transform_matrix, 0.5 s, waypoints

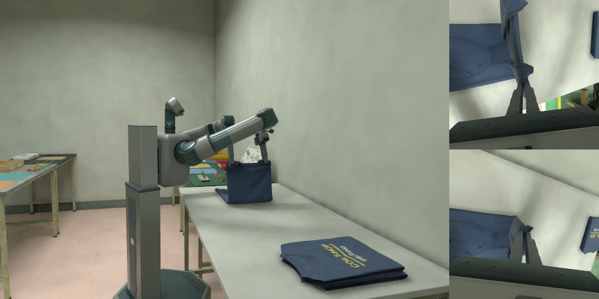R 561 -279 251, -5 -35 -94, -32 -88 34, 8. L 357 -204 252, -12 -32 -94, -32 -88 34, 8. Base. Camera -700 -1653 520, 57 82 -11, 82 -57 1
right matrix: 0.946 -0.319 -0.053 0.561 -0.317 -0.883 -0.347 -0.279 0.063 0.345 -0.937 0.251; gripper: 0.008
left matrix: 0.940 -0.320 -0.117 0.357 -0.341 -0.883 -0.322 -0.204 0.000 0.342 -0.940 0.252; gripper: 0.008
base: 0.000 0.000 0.000

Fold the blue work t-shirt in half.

right matrix: 0.944 -0.326 -0.054 0.553 -0.324 -0.882 -0.343 -0.294 0.064 0.341 -0.938 0.251; gripper: 0.006
left matrix: 0.930 -0.347 -0.120 0.351 -0.367 -0.874 -0.320 -0.214 0.006 0.342 -0.940 0.251; gripper: 0.007
base: 0.000 0.000 0.022
